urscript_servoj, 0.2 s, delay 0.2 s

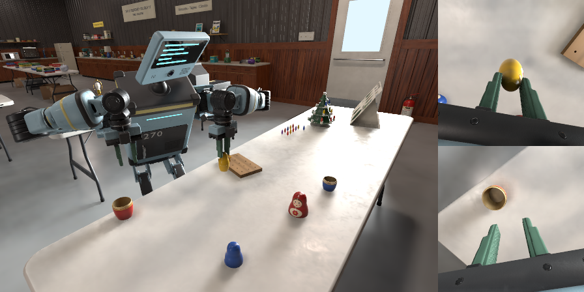R joints 138 50 -83 115 -74 103 -113, 452 -223 227, 0 0 -100, 0 100 0, 36. L joints 131 30 -81 98 -82 101 -93, 516 122 195, 0 -1 -100, -30 95 -1, 28. Torso joints 303. Base. Camera 1275 -304 598, -81 43 -39, 48 88 -3
servoj([2.4142, 0.8685, -1.4434, 2.0025, -1.2862, 1.7890, -1.9663]) # right
rq_move(173) # right
servoj([2.2817, 0.5312, -1.4148, 1.7160, -1.4322, 1.7561, -1.6276]) # left
rq_move(189) # left
set_torso([0.303])
set_base([0.000, 0.000, 0.0000])

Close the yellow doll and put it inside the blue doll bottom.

servoj([2.2874, 0.5758, -1.4073, 1.6703, -1.4389, 1.7813, -1.7167]) # left
rq_move(255) # left
